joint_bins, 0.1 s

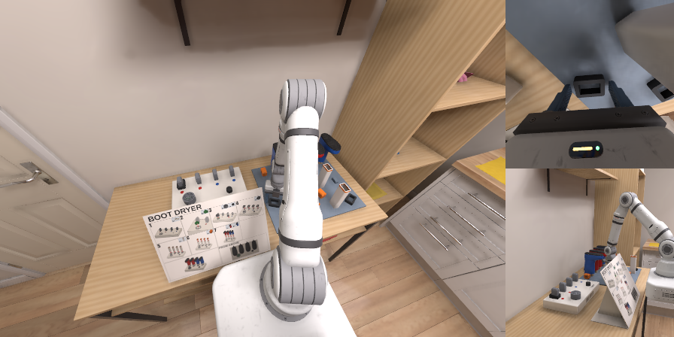R joints 19 42 124 4 24 5, 422 -120 31, -16 8 -98, -47 -88 0, 71. Torso joints 581. Base. Head -17 47. Camera 0 127 792, 65 -20 -73, -29 -96 0

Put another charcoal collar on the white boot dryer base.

128 128 128 128 128 128 165 128 128 128 128 128 128
